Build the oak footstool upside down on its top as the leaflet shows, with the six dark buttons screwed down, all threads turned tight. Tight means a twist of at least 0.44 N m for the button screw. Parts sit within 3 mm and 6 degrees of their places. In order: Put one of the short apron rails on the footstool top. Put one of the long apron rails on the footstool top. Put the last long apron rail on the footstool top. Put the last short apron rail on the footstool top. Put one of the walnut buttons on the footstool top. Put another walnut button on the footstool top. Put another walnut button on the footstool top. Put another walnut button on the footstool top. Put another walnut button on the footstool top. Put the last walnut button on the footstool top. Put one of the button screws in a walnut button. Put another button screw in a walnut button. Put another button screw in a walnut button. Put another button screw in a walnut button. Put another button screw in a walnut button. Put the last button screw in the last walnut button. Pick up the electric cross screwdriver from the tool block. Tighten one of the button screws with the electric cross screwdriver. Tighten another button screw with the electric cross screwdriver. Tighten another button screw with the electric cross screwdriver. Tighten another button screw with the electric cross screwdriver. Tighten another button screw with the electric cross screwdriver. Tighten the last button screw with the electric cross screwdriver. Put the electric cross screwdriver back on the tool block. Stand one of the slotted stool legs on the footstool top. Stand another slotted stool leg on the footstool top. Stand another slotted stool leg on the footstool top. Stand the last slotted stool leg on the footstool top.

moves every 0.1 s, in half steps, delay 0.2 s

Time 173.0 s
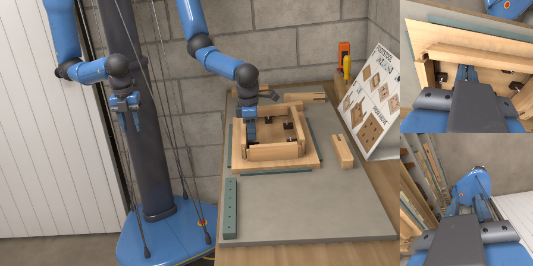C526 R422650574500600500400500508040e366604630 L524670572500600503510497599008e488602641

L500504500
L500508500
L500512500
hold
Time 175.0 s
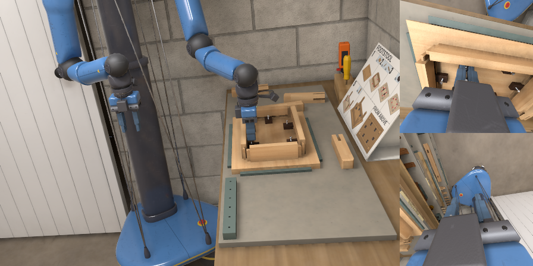C526 R422650574500600500400500508040e366604630 L523670572500600503510497599008e487602641

L505494504
L504498505
L500504503
L500510500
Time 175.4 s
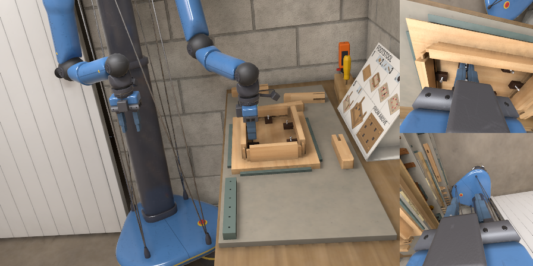C526 R422650574500600500400500508040e366604630 L524670573500600503510497599008e487602641

L501512498
L500510500
hold
hold
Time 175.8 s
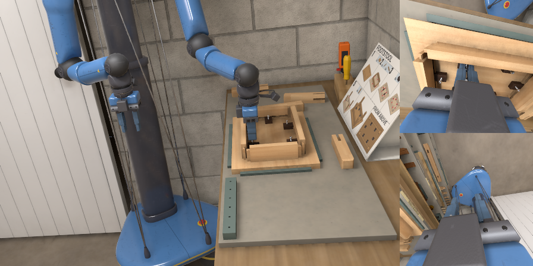C526 R421649575500600499400500508040e366603630 L524670573501600503510497599008e488602641

L500502500
L500494500
L499492494
L497496490
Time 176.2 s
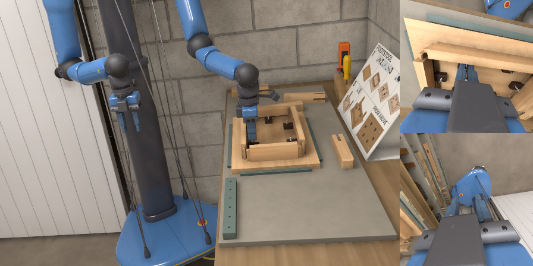C526 R422650574500600500400500508040e366604630 L524670573500600503510497599008e487603641

hold
L498504499
L500510500
L501512498
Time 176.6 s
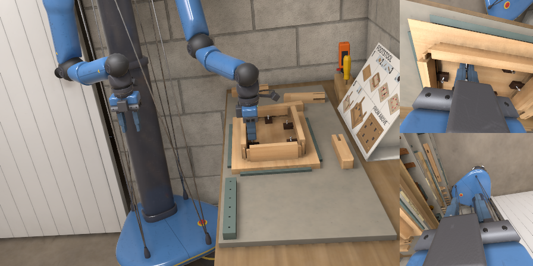C526 R422650574500600500400500508040e366604630 L523670571500600503510497599008e488602640

hold
L502510501
hold
hold
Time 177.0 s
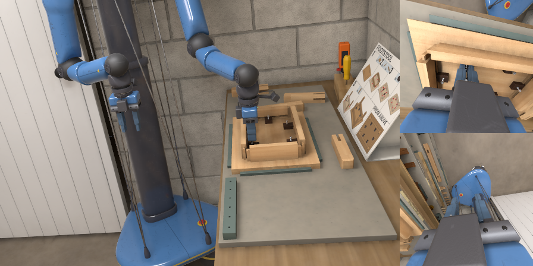C526 R421649575500600499400500508040e366603630 L523670571501600503510497599008e488602640

L502502501
L502494501
L499492504
L497496508
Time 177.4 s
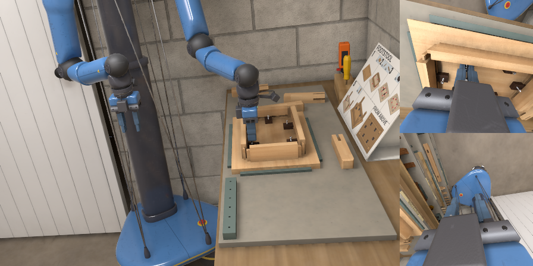C526 R422650574500600500400500508040e366604630 L524670571500600503510497599008e488602641

L497500508
L498504503
L499508502
L500512500
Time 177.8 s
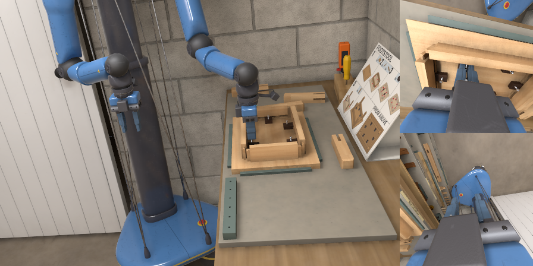C526 R422649574500600500400500508040e366604630 L523670573500600503510497599008e487603642

hold
L500510500
hold
hold
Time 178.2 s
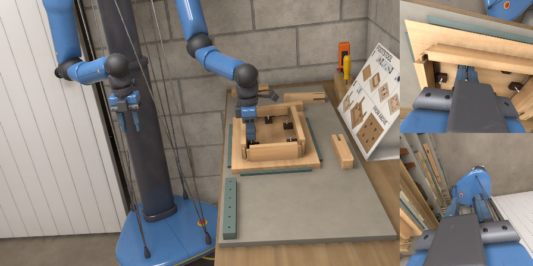C526 R422649575500600499400500508040e366603630 L523670573501600503510497599008e487602641

L500502500
L500494500
L500484500
L500480500
L499488502
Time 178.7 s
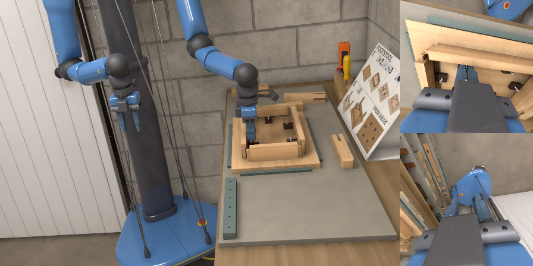C526 R422650574500600500400500508040e366604630 L523669572500600503510497599008e487603642

hold
hold
hold
hold
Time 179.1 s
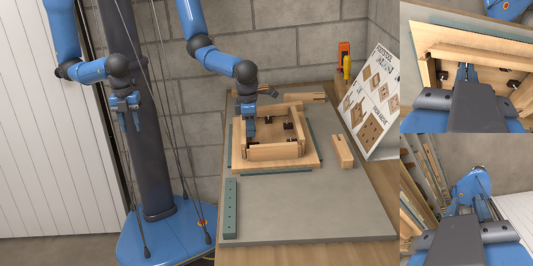C526 R422649574500600500400500508040e366604630 L523667573500600503510497599008e487603642

hold
L509502494490498503500
L516504489483498502500
L513506492487500500500
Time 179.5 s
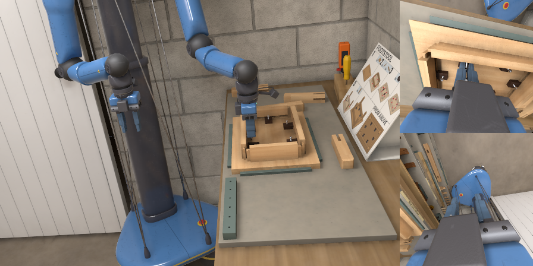C526 R422650574500600500400500508040e366604630 L524668572500600500509500600008e487603642

L508508496
L501508498
L498508499
L500510500
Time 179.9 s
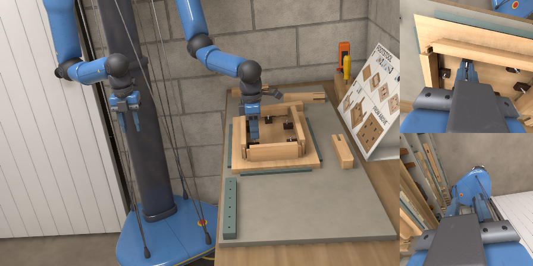C526 R422650574500600500400500508040e366604630 L526669571499600495509505599008e487603643

L500512500
hold
hold
hold
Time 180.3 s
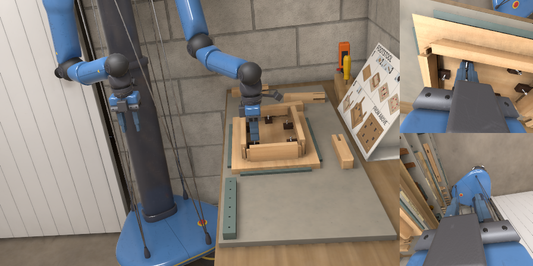C526 R422649575500600500400500508040e366603630 L526670571500600495509505599008e488603643

hold
L500500500
L500494500
L502492501502500494500
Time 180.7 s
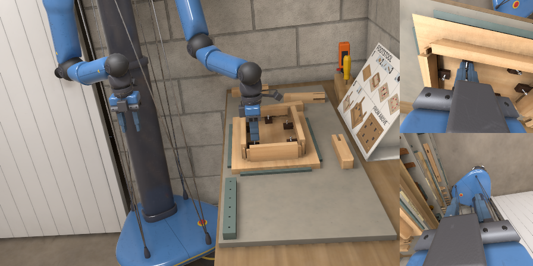C526 R422650574500600500400500508040e366604630 L526670571500600495509505599008e488603643

L502494501504500488500
L500500500
L500504500
L500508500
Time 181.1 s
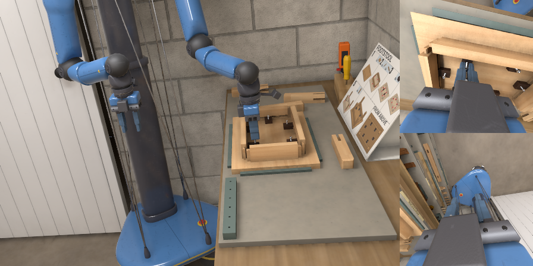C526 R422650574500600500400500508040e366604630 L526670571505600497509503600008e487603643

L500512500
hold
L500502500
hold
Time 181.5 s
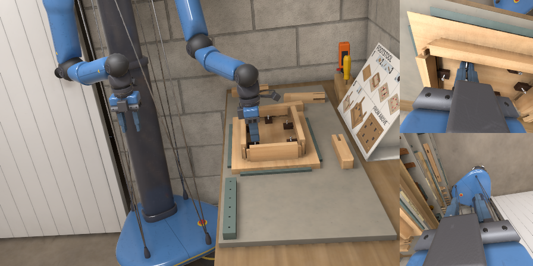C526 R422650574500600500400500508040e366604630 L526672571505600497509503600008e487603643

hold
L500504500
L500508500
L496508502
L493504502
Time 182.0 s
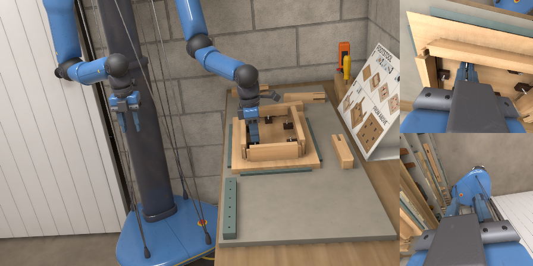C526 R422650574500600500400500508040e366604630 L526672571505600497509503600008e487603643

L492502504
L494500505
L494500505
L493500502
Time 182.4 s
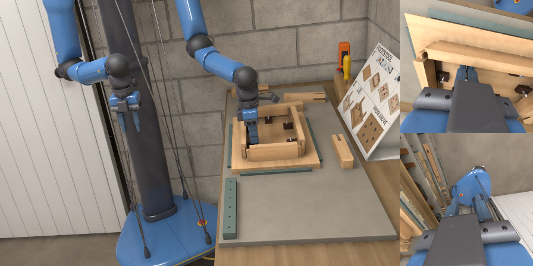C526 R422650574500600500400500508040e366604630 L525673571505600497509503600008e486603644

hold
hold
hold
L502500501
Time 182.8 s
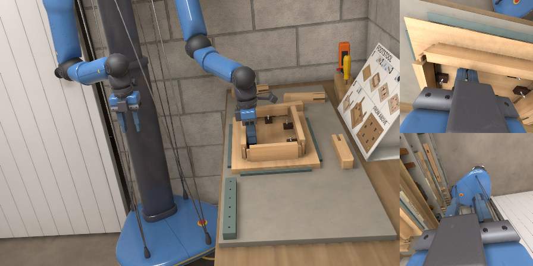C526 R422650574500600500400500508040e366604630 L524673572505600497509503600008e486603644

hold
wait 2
L501500498
L501502498
L500506500
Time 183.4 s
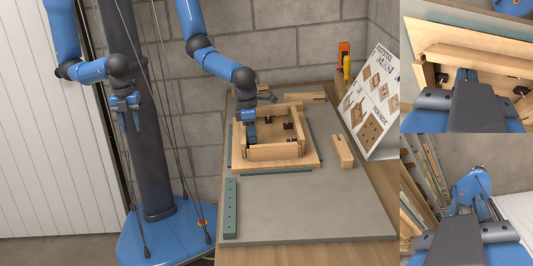C526 R422650574500600500400500508040e366604630 L524673572505600497509503600008e486603644

L500508500
hold
hold
L500502500500500500514
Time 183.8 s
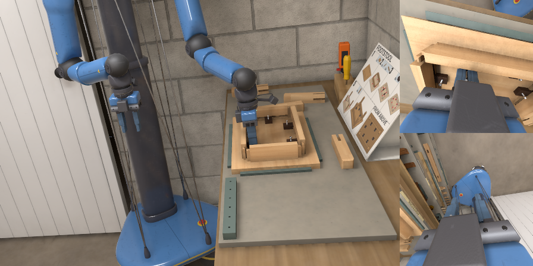C526 R422650574500600500400500508040e366604630 L524675572505600497509503600008e486603644

hold
hold
hold
hold
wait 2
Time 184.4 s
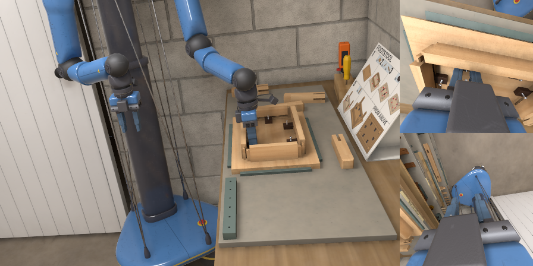C526 R422650574500600500400500508040e366604630 L524675572505600497509503600022e486603644

hold
L497482500500500500540
L497462500500500500540
L499432502500498500534
L496406502500494500500
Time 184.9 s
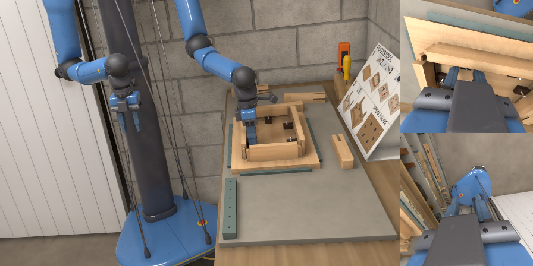C526 R422650574500600500400500508040e366604630 L524671572505600497509503600050e486603645

L496390502500486497500
L498384503500478497500
L501382508497470498500
L508384513494462495500
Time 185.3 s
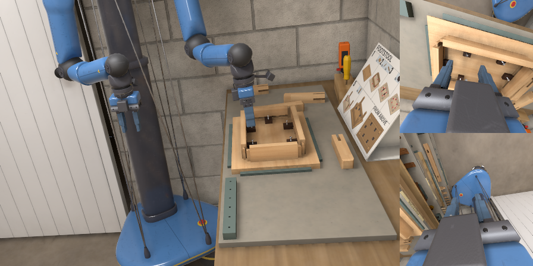C526 R422650574500600500400500508040e366604630 L523648572507600496499504600070e485604645

L523394525484452491500
L543408540475446486500
L561428559477442487500
L570448573482440491500
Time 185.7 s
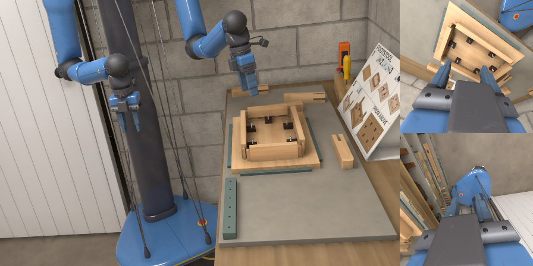C526 R422650574500600500400500508040e366604630 L528624578516598488466517593070e485604647

L580468580485438494500
L585484587488438496500
L586494588488438499500
L585498590490438503500
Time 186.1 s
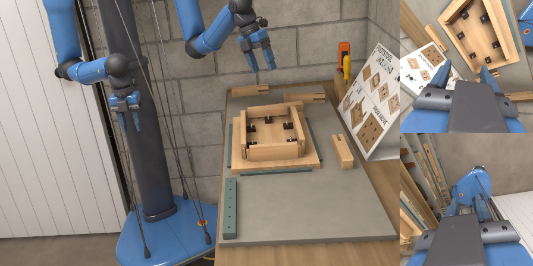C526 R422650574500600500400500508040e366604630 L545616595527595486430530565070e485605653

L583500588491438506500
L583500588491438506500
L585500590488438503500
L585500590484440501500
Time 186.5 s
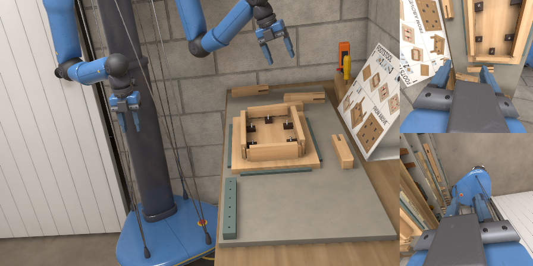C526 R422650574500600500400500508040e366604630 L563616615529595491408530524070e490604655

L583500588482440497500
L585498587479440494500
L586498588476440495500
L586498588476440495500
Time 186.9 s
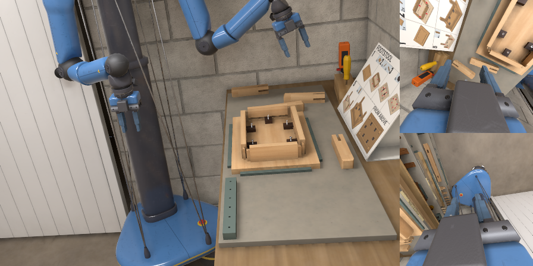C526 R422650574500600500400500508040e366604630 L582616634534594492408531476070e497603657

L586498588476440495500
L586500588475440493500
L586500588474442495500
L585498587474444495500
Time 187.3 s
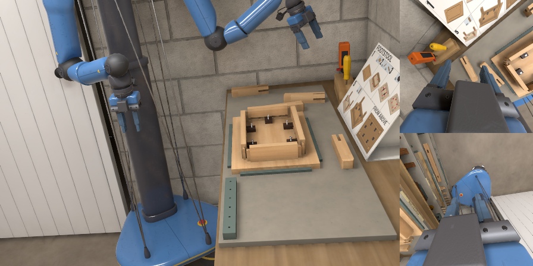C526 R422650574500600500400500508040e366604630 L600616653541591491430525433070e506601661

L585498587474448495500
L583502588475454496500
L583510588480462497500
L582520584485470496500
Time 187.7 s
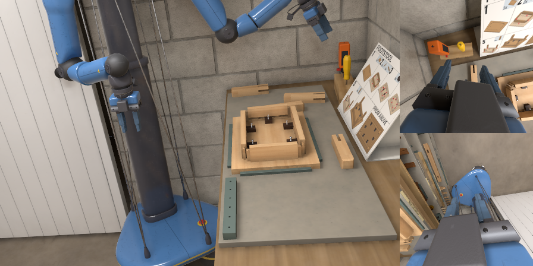C526 R422650574500600500400500508040e366604630 L619616672547588490462510408070e518595668

L573536576490478497500
L558552562492486497500
L534550538
L514538515500498500500
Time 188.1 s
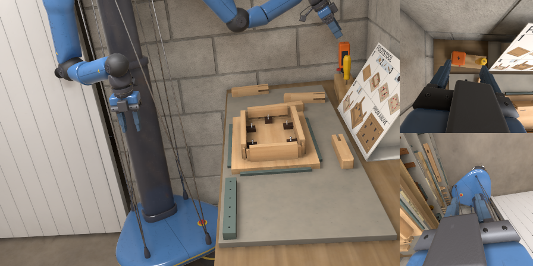C526 R422650574500600500400500508040e366604630 L635624689550586490478502402070e529588676

L503520502500498500500
hold
hold
L500500500
